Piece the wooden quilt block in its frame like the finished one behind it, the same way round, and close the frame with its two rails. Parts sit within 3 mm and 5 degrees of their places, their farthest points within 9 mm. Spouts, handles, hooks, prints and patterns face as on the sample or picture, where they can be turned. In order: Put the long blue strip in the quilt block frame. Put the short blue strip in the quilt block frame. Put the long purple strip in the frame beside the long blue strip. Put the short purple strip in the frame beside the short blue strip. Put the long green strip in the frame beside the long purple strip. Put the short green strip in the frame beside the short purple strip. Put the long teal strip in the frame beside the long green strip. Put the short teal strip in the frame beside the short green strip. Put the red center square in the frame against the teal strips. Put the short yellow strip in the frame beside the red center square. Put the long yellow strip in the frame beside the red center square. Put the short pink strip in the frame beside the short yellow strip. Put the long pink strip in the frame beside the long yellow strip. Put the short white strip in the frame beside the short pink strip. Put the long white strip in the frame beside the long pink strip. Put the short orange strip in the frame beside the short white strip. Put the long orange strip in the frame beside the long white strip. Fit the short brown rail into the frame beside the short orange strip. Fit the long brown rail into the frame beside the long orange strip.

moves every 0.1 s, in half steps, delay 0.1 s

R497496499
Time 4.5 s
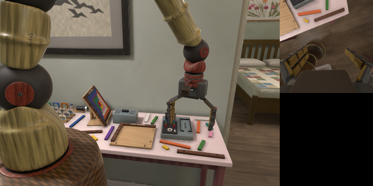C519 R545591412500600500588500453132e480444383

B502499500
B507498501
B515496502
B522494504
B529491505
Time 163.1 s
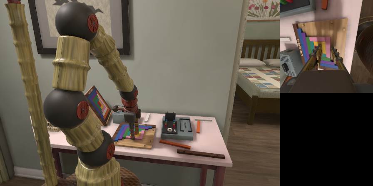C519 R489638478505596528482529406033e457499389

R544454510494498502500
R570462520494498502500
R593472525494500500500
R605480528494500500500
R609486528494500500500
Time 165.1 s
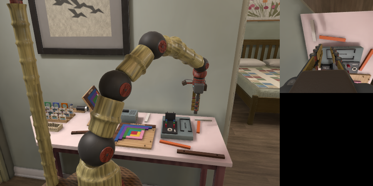C519 R584622521500600508484507402030e510520444

R578522560495498498500
R565542554495498498500
R543556538496500499500
R524556521496500499500
R506542506
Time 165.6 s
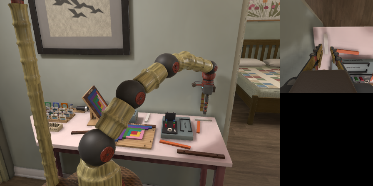C519 R602632534499600502485502401030e526543460

R500524500497498499500
R497508499
R497502499
R497498499499500498500
hold
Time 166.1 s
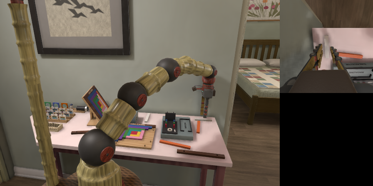C519 R603638535499600500486500401030e528548462

R496496499
hold
hold
R496496499
R494496500
hold
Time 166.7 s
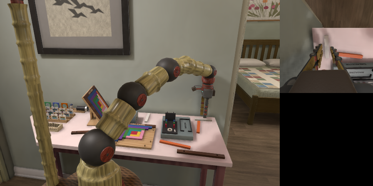C519 R602638535500600500486500401030e528548462

hold
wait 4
R497508497
R494518496
R494526496
R497524499
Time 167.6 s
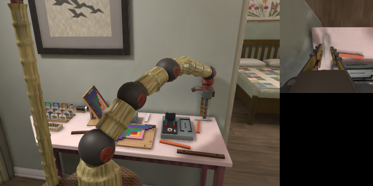C519 R602640534500600500486500401030e528548463

R497520499
R497512499
hold
hold
hold
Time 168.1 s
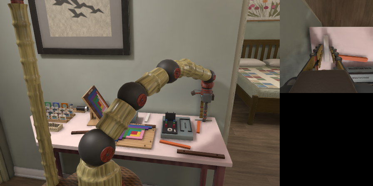C519 R602645534500600500486500401030e528550463

R497498499500500500481
hold
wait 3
R497496497
hold
hold
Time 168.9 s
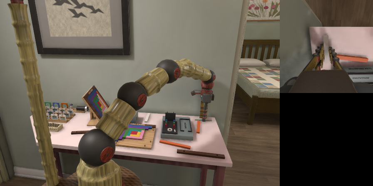C519 R602645534500600500486500401017e528550463

R497488499
R497476499500498500500
R492460496500490500500
R485444488500478500500
R469436472500470500500
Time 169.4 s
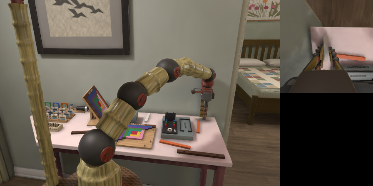C519 R601641534500600500488500401017e528548462

R450436454500464500500
R432448437500462500500
R421462430500462500500
R418478427498462501500
R417486425499462503500
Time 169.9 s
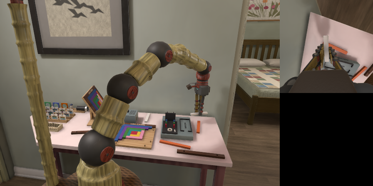C519 R588628522501600501520501402017e516527451

R416488427499462503500
R412486428499462503500
R408486434498462501500
R403488440498464501500
R400488448498462501500
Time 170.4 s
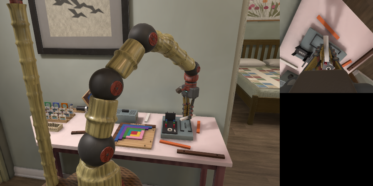C519 R566625504500600501552501415017e499511435

R398488455499462503500
R397488459499462503500
R395486464499462503500
R394488468499462503500
R392494469499462503500
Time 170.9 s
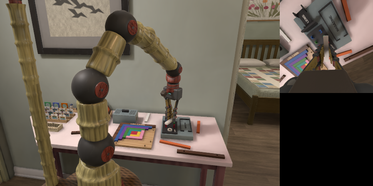C519 R539623492501600500578500437017e481502421

R395508472501462502500
R402524474501462502500
R423540478499464503500
R451552485499466503500
R477550493501472502500
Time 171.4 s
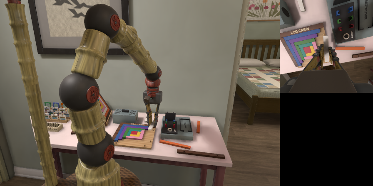C519 R514627485501600500594499467017e469499411

R490536497501482502500
R497518497500492500500
hold
hold
hold
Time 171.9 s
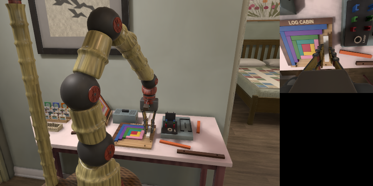C519 R510636485500600500598500481017e470500414

hold
hold
R504498499
hold
R503498497
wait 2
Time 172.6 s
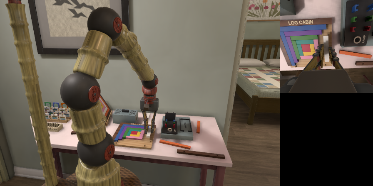C519 R511636485500600500598500481017e471500415

hold
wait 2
R500508500500498500500
R498518501
R498522501
R500518500
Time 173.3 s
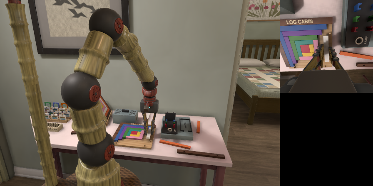C519 R511639485500600499598500482017e471501416

R501512497
R501506497503500501516
R499502498
hold
hold
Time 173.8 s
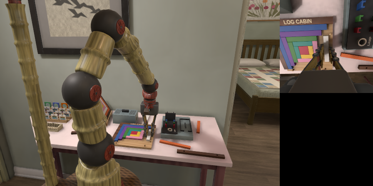C519 R511642485500600500598501482017e472502418

hold
hold
hold
hold
R501498497501500502500
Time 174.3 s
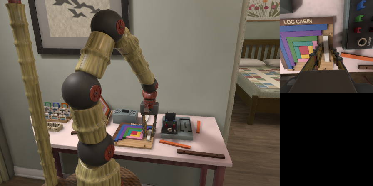C519 R511642485500600500598501482032e472502418

R503494497501500515500
R507488496504500530500
R503488497507500540500
R498488501508500537500
R486492503506500523500
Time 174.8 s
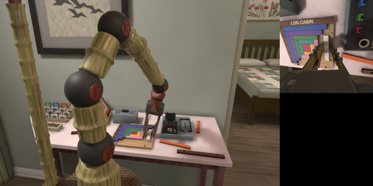C519 R511640485478598504596522482033e477503420

R478494503
R472498503
R477498506
R485498505
R491496505
